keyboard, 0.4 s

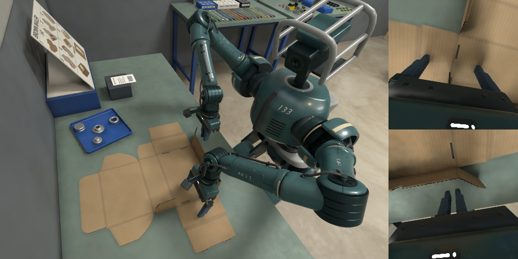R 100 653 613, 0 100 -1, -43 1 91, 12. L 61 701 359, -22 97 -9, -38 0 92, 108. Base. Camera 717, 6 71 70, 100 -9 0

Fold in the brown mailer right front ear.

R> a30 f36 w45 e2 x12
